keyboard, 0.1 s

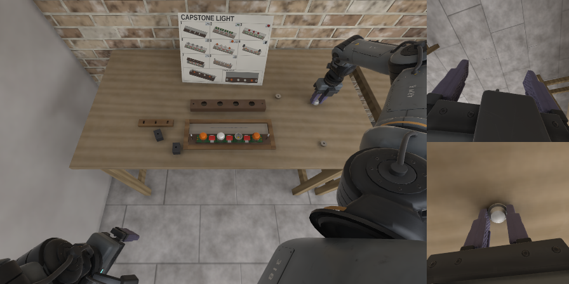R 503 704 587, 0 100 0, 100 0 0, 29. L -216 490 -47, 0 100 0, 45 0 89, 94. Base. Head -52 63. Camera 1567, 0 89 45, 100 0 0

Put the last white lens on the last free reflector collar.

R> x29
